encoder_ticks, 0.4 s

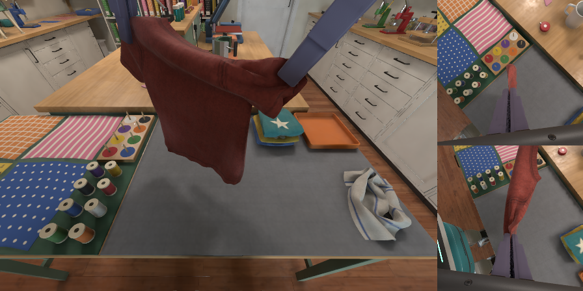R joints 151 44 -104 105 -36 81 8, 343 -87 1184, 13 42 -90, 83 -54 -13, 3. L joints 137 13 -112 57 117 -109 -88, 522 172 1184, 15 23 -96, 82 -57 -1, 3. Torso joints 287. Base. Head 0 46. Camera 151 0 1257, 70 0 -72, 0 -100 0
3767,2546,859,3244,1636,2969,2139,3,3606,2194,776,2698,3377,805,1050,3,287,0,0,2048,2047,2568

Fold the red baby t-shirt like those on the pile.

3768,2476,855,3237,1682,2928,2268,0,3588,2210,781,2695,3341,836,934,0,286,0,0,2048,2047,2570
